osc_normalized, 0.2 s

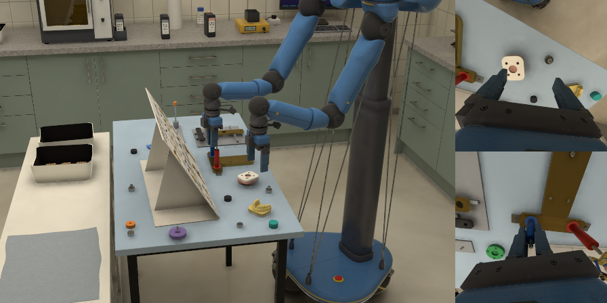R 594 -113 72, 0 0 -100, -5 100 0, 19. L 550 195 107, 0 0 -100, 0 100 0, 94. Base. Camera 1485 1910 1065, -39 -82 -42, -90 43 0

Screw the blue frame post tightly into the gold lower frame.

[0.000, 0.000, 0.000, 0.006, -0.007, -0.689, 1.00, 0.000, 0.000, 0.000, 0.000, 0.000, 0.000, -1.00, 0.000, 0.000, 0.000]
